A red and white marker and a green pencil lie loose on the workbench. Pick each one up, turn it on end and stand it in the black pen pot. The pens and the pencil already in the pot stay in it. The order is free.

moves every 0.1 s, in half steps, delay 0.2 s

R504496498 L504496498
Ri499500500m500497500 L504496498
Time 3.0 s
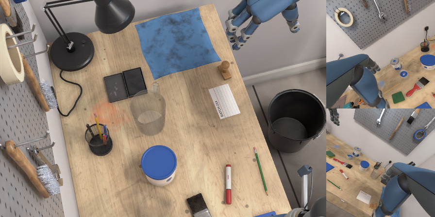C564 R561836471500600500404500473154t526483696i537667699m507668700r478668694e642734400 L537835313500600500596500527154t526517696i537333699m507332700r478331694e661753257

Ri496500500m500469498r500484502
Ri493500499m501430477r500434490
Ri491500499m503414440r502406454
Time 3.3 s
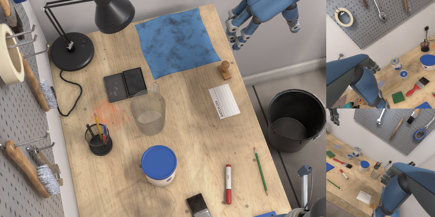C564 R561836471500600500404500473154t526483696i537667699m507667700r478668694e642734400 L537835313500600500596500527154t526517696i537333698m507332700r478331694e661753257

Rm503438433r504421417
Rm503474452r504464426
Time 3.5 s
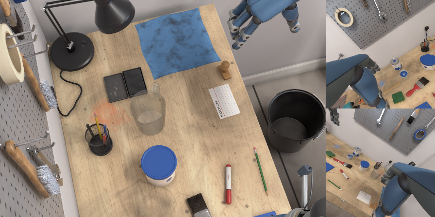C564 R561836471500600500404500473140t526483696i533666698m507631695r478643695e642734400 L537835313500600500596500527154t526517696i537333699m507332700r478331694e661753257

Rm501494481
Rm500498490
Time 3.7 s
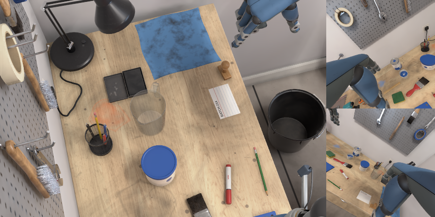C564 R561836471500600500404500473113t526483696i527667697m509576645r480571647e642735400 L537835313500600500596500527154t526517696i537333699m507332700r478331694e661753257

Rm500500493
hold
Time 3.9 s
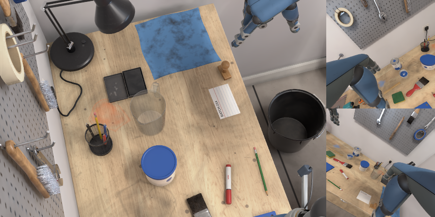C564 R561836471500600500404500473110t526482696i527667697m511570627r482565609e642734400 L537835313500600500596500527154t526517696i537333699m507332700r478331694e661753257

Rt500501500i500496501
R501504492t500509502i500483502
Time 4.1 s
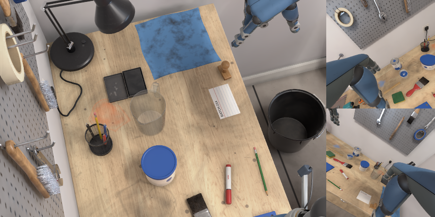C564 R561836471500600500404500473110t526482696i527667697m510569622r482565607e642734400 L537835313500600500596500527154t526517696i537333698m507332700r478331694e661753257

R497516480498500500500t500514502i500482502
R489536457496500500500t500514502i500485501
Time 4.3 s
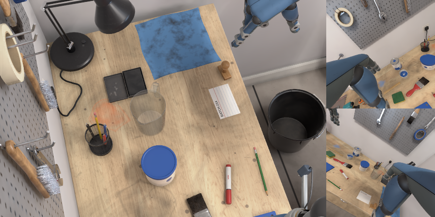C564 R561836471500600500404500473110t527482696i527666698m511570620r482565607e642734400 L537835313500600500596500527154t526517696i537333699m507332700r478331694e660753257

R481558435492502499500i500488500
R474576418490502499500t500504500i500488500
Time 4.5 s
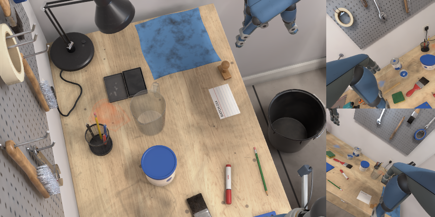C564 R560837470500600499404500473096t526489698i527651700m511570620r482565607e642735400 L537835313500600500596500527154t526517696i537333699m507332700r478331694e660753257

R471586410488504497500i500489500e475524488
R471590408486504497500t500502498i500488500e483510509
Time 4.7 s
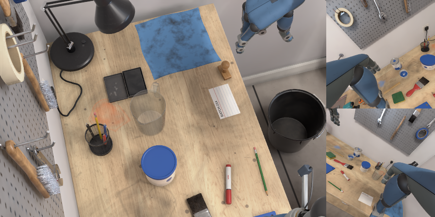C564 R559842466501600497404500474084t526498700i527644700m511570620r482565607e640736398 L537835313500600500596500527154t526517696i537333699m507332700r478331694e660753257

R471590408486504499500t500508499i500488500e488494533
R473590410484504499500t500511500i500488496e478504528
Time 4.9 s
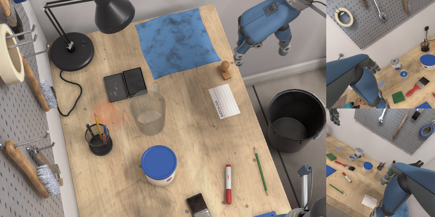C564 R556850458502600494403500474078t526499699i527636700m511570620r482565607e639739395 L537835313500600500596500527154t526517696i537333699m507332700r478331694e660753257

R473590408484504501500t500511500i502488488e466514523
R471592408484504499500t500512500i503488479e460518531
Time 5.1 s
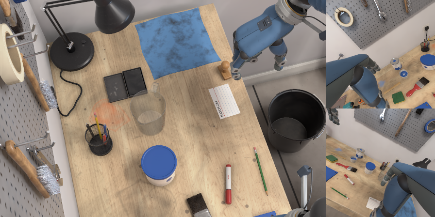C564 R553858450504599490403501476071t527502698i527629700m511570620r482565607e638738397 L537835313500600500596500527154t526517696i537333699m507332700r478331694e660753257

R471594408486504499500t500511500i503490484e454524529
R471592408486504499500t500511500i502491491e447536518
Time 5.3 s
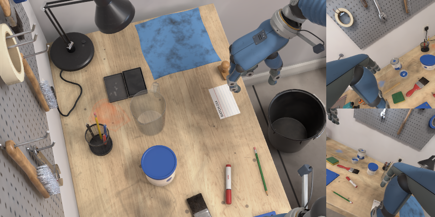C564 R551866442504599485403501477060t527509698i528619695m511570620r482565607e636739399 L537835313500600500596500527154t526517696i537333699m507332700r478331694e661753257

R471594410486504501500t500511497i500497498e438552503
R471594410484504501500t501511491i500495499e433562495
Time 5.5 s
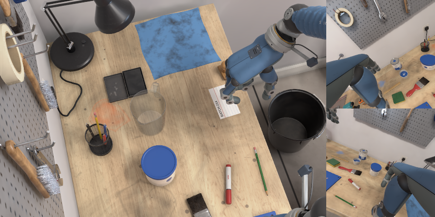C564 R549874434505598481403501478048t527517698i530612680m511570620r482565607e633740402 L537835313500600500596500527154t526517696i537333699m507332700r478331694e661753257

R471596412484504501500t502513486i500497500e429570495
R474598414486504501500t502512481e433576489
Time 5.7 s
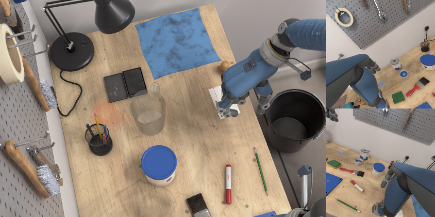C564 R546882426506597477402501478039t527524698i531608678m511570620r482565607e629743402 L537835313500600500596500527154t526517696i537333699m507332700r478331694e661753257

R474600416488504501500t501511486i500499500e435582483
R476600418490502501500t501508492e438588474
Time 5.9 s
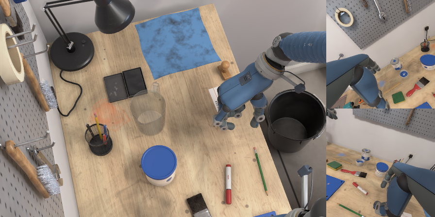C564 R543891418507596473402501479030t528532690i531606678m511570620r482565607e624748401 L537835313500600500596500527154t526517696i537333699m507332700r478331694e661753257

R476600422494502502500t500500502i500498499r500500499
R481594433t500501504i501492498m500500496r500500496
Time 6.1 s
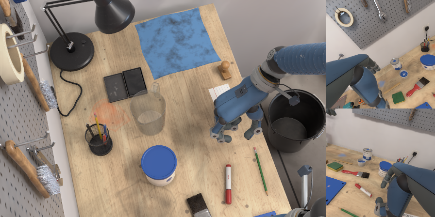C564 R541900411507595469402501480022t529540678i531605678m511570620r482565607e619754400 L537835313500600500596500527154t526517696i537333699m507332700r478331694e661753257

R486584447t500499499i500499500m500501500r499500500
R491562465i500502501m500500501r500500501
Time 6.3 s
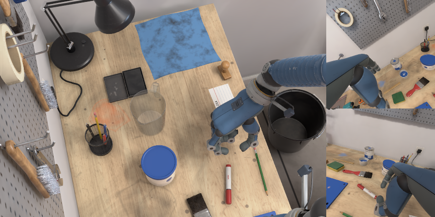C564 R539908404508594467402501480019t529543677i531605678m511570620r482565607e615761398 L537835313500600500596500527154t526517696i537333699m507332700r478331694e661753257

R495540480t500502497r500500502
R497520490t500503499
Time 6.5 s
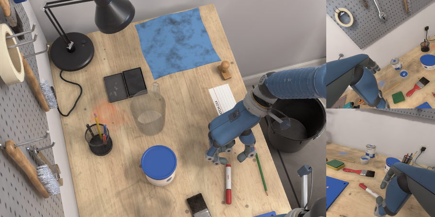C564 R537917399508594467402501480017t529542679i532600677m511570617r482565605e611767395 L537835313500600500596500527154t526517696i537333699m507332700r478331694e661753257

hold
hold
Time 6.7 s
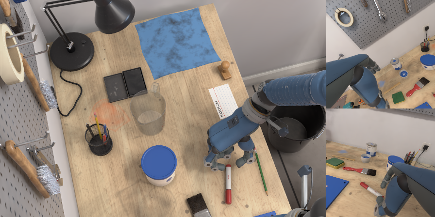C564 R537921397507594467402501481019t529543676i531604678m511570620r482565606e610770394 L537835313500600500596500527154t526517696i537333699m507332700r478331694e661753257

hold
hold
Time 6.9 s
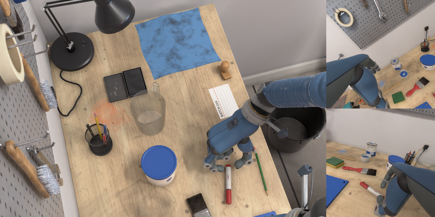C564 R536922396507594466402500481017t529545676i531605679m511570620r482565606e609772394 L537835313500600500596500527154t526517696i537333699m507332700r478331694e661752257

hold
hold
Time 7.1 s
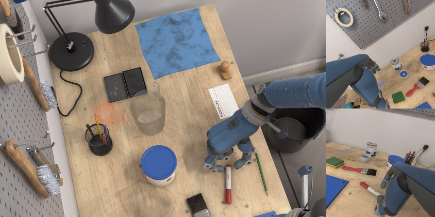C564 R536922396506594466402500481016t529545676i531605679m511570620r482565606e609772393 L537835313500600500596500527154t526517696i537333699m507332700r478331694e661753257

R506494500
hold
R506494498
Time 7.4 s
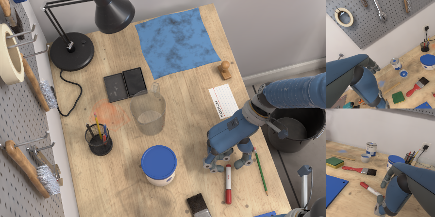C564 R536922396506594467402500481016t529545676i531605679m511570620r482565606e609772393 L537835313500600500596500527154t526517696i537333699m507332700r478331694e661753257

hold
hold
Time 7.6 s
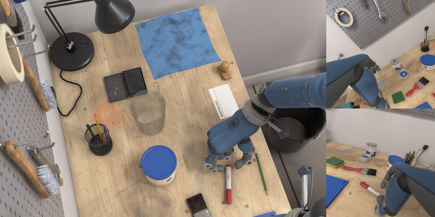C564 R537922396506594467402500481016t529545676i531605679m511570620r482565606e609771393 L537835313500600500596500527154t526517696i537333699m507332700r478331694e661753257

R502508498
R502520500
R502532500e478542500
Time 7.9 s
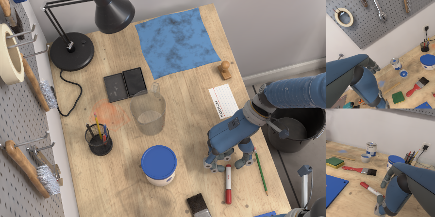C564 R537922396506594467402500481016t529545676i531605679m511570620r482565606e609771393 L537835313500600500596500527154t526517696i537333699m507332700r478331694e661753257

R502536500e478544500
R502528500e480538501
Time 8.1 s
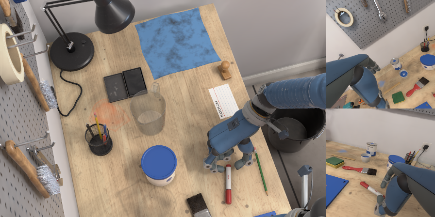C564 R537924396506594467402500481016t529545676i531605679m511570620r482565606e609773393 L537835313500600500596500527154t526517696i537333699m507332700r478331694e661753257

R504518500e486528501
Re490518501
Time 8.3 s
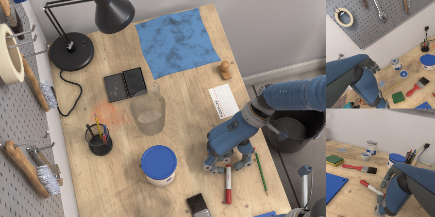C564 R537927396506594466402500481016t529545676i531605679m511570620r482565606e607776393 L537835313500600500596500527154t526517696i537333699m507332700r478331694e661753257

hold
hold
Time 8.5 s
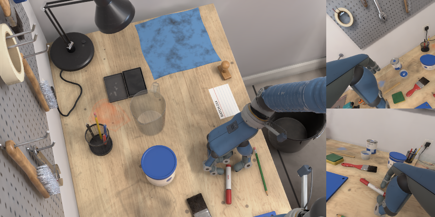C564 R537929396506594466402500481016t529545676i531605679m511570620r482565606e606777393 L537835313500600500596500527154t526517696i537333699m507332700r478331694e661753257

R502498498
hold
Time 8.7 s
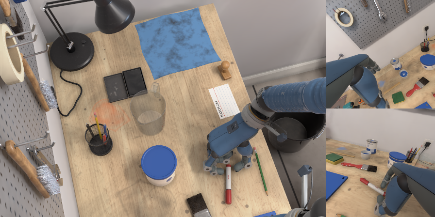C564 R537930397506594466402500481016t529545676i531605679m511570620r482565606e606778393 L537835313500600500596500527154t526517696i537333699m507332700r478331694e661753257

hold
hold
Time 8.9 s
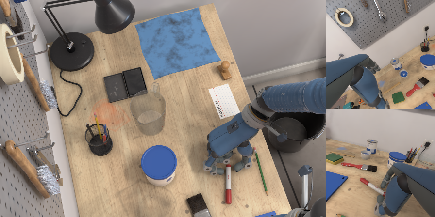C564 R537930397506594467402500481016t529545676i531605679m511570620r482565606e606778393 L537835313500600500596500527154t526517696i537333699m507332700r478331694e661753257

hold
hold
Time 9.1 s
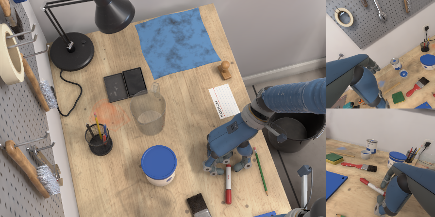C564 R537930396506594467402500481016t529545676i531605679m511570620r482565606e606778393 L537835313500600500596500527154t526517696i537333699m507332700r478331694e661753257

R504498500
hold
R504500498t500504500i500496500
Rt500505500i500495500
R502498498i500495500
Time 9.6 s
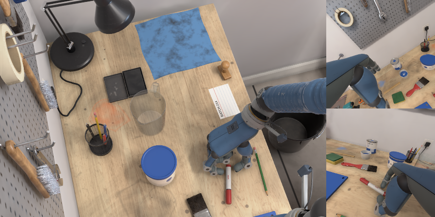C564 R537930397506594467402500481016t529545676i531605679m511570620r482565606e606778393 L537835313500600500596500527154t526517696i537333699m507332700r478331694e661753257

Ri501495500
Rt500502500i501495500
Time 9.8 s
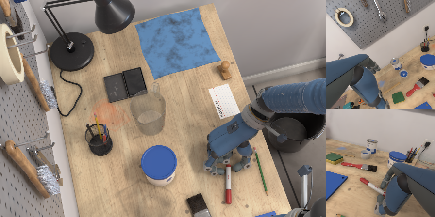C564 R537930396506594466402500481012t530548676i532602679m511570620r482565606e606778393 L537835313500600500596500527154t526517696i537333699m507332700r478331694e661753257

R504498500t500502500i501495500
Rt500503500i500495500
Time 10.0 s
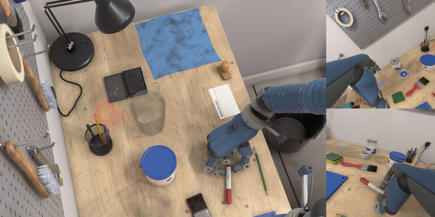C564 R537930396506594467402500481009t530550676i532599679m511570620r482565606e606778393 L537835313500600500596500527154t526517696i537333699m507332700r478331694e661753257

R504500498t500503500i500495500
Rt499504500i500495500
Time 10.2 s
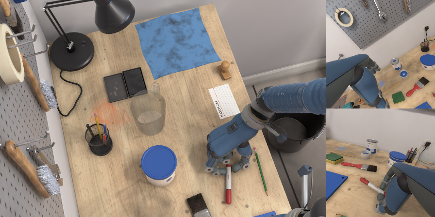C564 R537930396506594467402500481006t530551676i533596679m511570620r482565606e606778393 L537835313500600500596500527154t526517696i537333699m507332700r478331694e661753257

R502498498t500501500i500498499
Rt500506498i501494497m500500496r500500496
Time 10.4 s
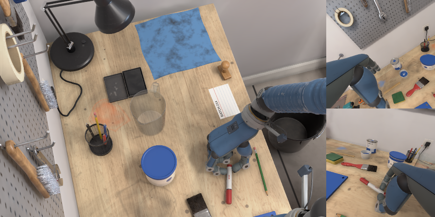C564 R537930397506594467402500481003t530552676i533593679m511570620r482565606e606778393 L537835313500600500596500527154t526517696i537333699m507332700r478331694e661753257

Rt501510496i502490494m500499495r500500495
Rt501512495i502489494m500499495r500500495
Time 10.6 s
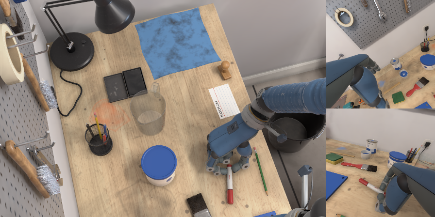C564 R537930396506594467402500481002t530553676i533592679m511570619r482565606e606778393 L537835313500600500596500527154t526517696i537333699m507332700r478331694e661753257

Rt502513496i502488495m500500495r500500495
Rt502508497i501492497m500500495r500500495
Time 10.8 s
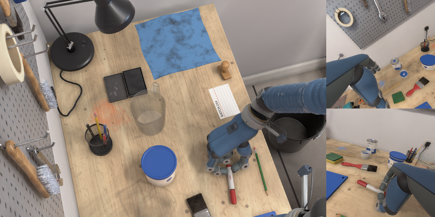C564 R537930396506594467402500481000t529554675i533591678m511570616r482565603e606778393 L537835313500600500596500527154t526517696i537333699m507332700r478331694e661753257

Rt502504499i501496499m500500495r500501495
Rm500500495r500501496
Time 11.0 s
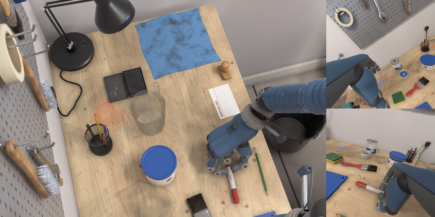C564 R537931396506594467402500481000t529555675i533590677m511569614r482565600e606778393 L537835313500600500596500527154t526517696i537333699m507332700r478331694e661753257

Rm500500495r500501496
Rt502506498i501494497m500500495r500501496
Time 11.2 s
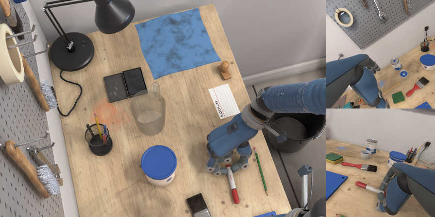C564 R537930396506594467402500481000t529555675i533590678m511569610r482565597e606778393 L537835313500600500596500527154t526517696i537333698m507332700r478331694e661753257

R502494498t502509497i501492496m500501496
R500486500500498500500t502510497i501491496m500501497r500502497
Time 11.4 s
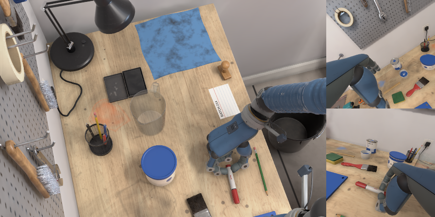C564 R536930396506594467402500481000t529555675i533590678m511569607r482566595e606778393 L537835313500600500596500527154t526517696i537333699m507332700r478331694e661753257

R492468501504494502500t502506498i501495498m500502497
R478446502508488505500t502505498m500502498r499502498
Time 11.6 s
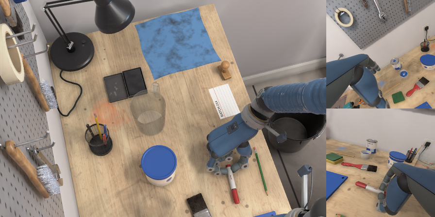C564 R536930396506594467402500481000t529555675i533590678m511570604r482566592e606778393 L537835313500600500596500527154t526517696i537333699m507332700r478331694e661753257

R464426501517480509500e520462503
R452416502521472514500e519452517
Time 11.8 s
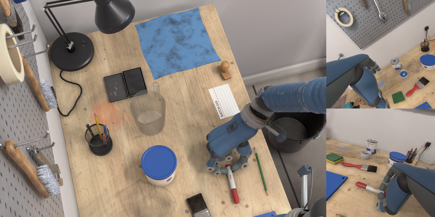C564 R536929397506594467402500480000t529555675i533590678m511571602r482568591e606777393 L537835313500600500596500527154t526517696i537333699m507332700r478331694e661753257

R444414504525468516500e519458515
R438414507525466518500
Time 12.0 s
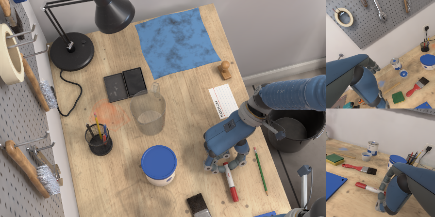C564 R533924397506595471403498475000t529555675i533591678m511572601r481569590e608774393 L537835313500600500596500527154t526517696i537333699m507332700r478331694e661753257

R432416507526466520500t502507498i501493497
R430418505526464522500t502508497i501492496
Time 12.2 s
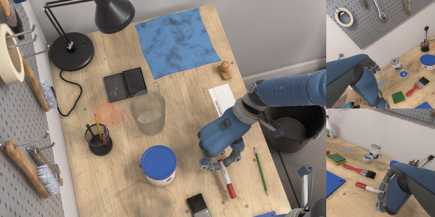C564 R528917398504598478406496466000t529555675i533591678m511572601r481569590e611769394 L537835313500600500596500527154t526517696i537333699m507332700r478331694e661753257

R430418505526466524500t502509496i501491495e504490506
R428420505526466524500t503511496i502490495e500486522
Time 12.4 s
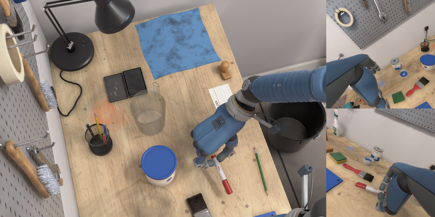C564 R522910399500599486410494456000t529555675i533591678m511572601r481569590e613766394 L537835313500600500596500527154t526517696i537333699m507332700r478331694e661753257

R424420510526468526500t503512495i502488494e496490522
R423420510526470526500
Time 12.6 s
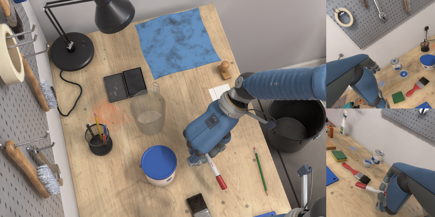C564 R516904399495600493416492446000t529555675i533590678m511572601r481569590e614764394 L537835313500600500596500527154t526517696i537333699m507332700r478331694e661753257

R421422512526470526500t503513495i502487494
R417420510526472528500
